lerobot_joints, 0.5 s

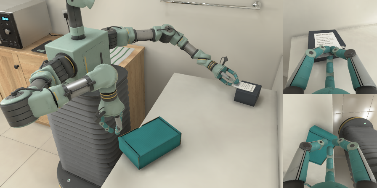R joints 115 62 -100 127 -113 111 58, 389 -285 183, 7 0 -100, -87 50 -6, 14, tips 0 -15 146, 13 8 147, -13 7 147. L joints 85 54 -119 60 -119 -27 -5, 733 431 83, 90 -36 -26, -17 -82 54, 0, tips 0 7 146, 6 -3 146, -7 -4 147. Torso joints 252. Base. Camera 831 -889 848, -39 73 -56, 89 45 -3
{"right_j1.pos": 115.1, "right_j2.pos": 61.6, "right_j3.pos": -99.6, "right_j4.pos": 126.6, "right_j5.pos": -112.8, "right_j6.pos": 111.1, "right_j7.pos": 57.9, "right_grip.pos": 10, "right_thumb_x.pos": 0.0, "right_thumb_y.pos": -14.9, "right_thumb_z.pos": 146.4, "right_index_x.pos": 12.6, "right_index_y.pos": 7.6, "right_index_z.pos": 146.6, "right_middle_x.pos": -12.9, "right_middle_y.pos": 7.2, "right_middle_z.pos": 146.5, "left_j1.pos": 84.8, "left_j2.pos": 54.3, "left_j3.pos": -119.4, "left_j4.pos": 60.5, "left_j5.pos": -119.3, "left_j6.pos": -27.1, "left_j7.pos": -5.1, "left_grip.pos": 0, "left_thumb_x.pos": 0.0, "left_thumb_y.pos": 6.8, "left_thumb_z.pos": 145.9, "left_index_x.pos": 6.4, "left_index_y.pos": -2.8, "left_index_z.pos": 145.8, "left_middle_x.pos": -7.0, "left_middle_y.pos": -4.2, "left_middle_z.pos": 147.3, "t1.pos": 251.6, "forward.pos": 0.0, "left.pos": 0.0, "turn_left.pos": 0.0}

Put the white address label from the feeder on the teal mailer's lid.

{"right_j1.pos": 115.1, "right_j2.pos": 61.6, "right_j3.pos": -99.6, "right_j4.pos": 126.6, "right_j5.pos": -112.8, "right_j6.pos": 111.1, "right_j7.pos": 58.0, "right_grip.pos": 10, "right_thumb_x.pos": 0.0, "right_thumb_y.pos": -14.7, "right_thumb_z.pos": 146.2, "right_index_x.pos": 12.8, "right_index_y.pos": 7.8, "right_index_z.pos": 146.7, "right_middle_x.pos": -12.8, "right_middle_y.pos": 7.0, "right_middle_z.pos": 146.6, "left_j1.pos": 105.0, "left_j2.pos": 54.0, "left_j3.pos": -137.1, "left_j4.pos": 66.7, "left_j5.pos": -128.9, "left_j6.pos": -22.3, "left_j7.pos": 11.8, "left_grip.pos": 0, "left_thumb_x.pos": 0.0, "left_thumb_y.pos": -1.5, "left_thumb_z.pos": 141.7, "left_index_x.pos": -4.5, "left_index_y.pos": 2.6, "left_index_z.pos": 139.3, "left_middle_x.pos": 6.6, "left_middle_y.pos": 3.9, "left_middle_z.pos": 138.6, "t1.pos": 251.7, "forward.pos": 0.0, "left.pos": 0.0, "turn_left.pos": 0.0}
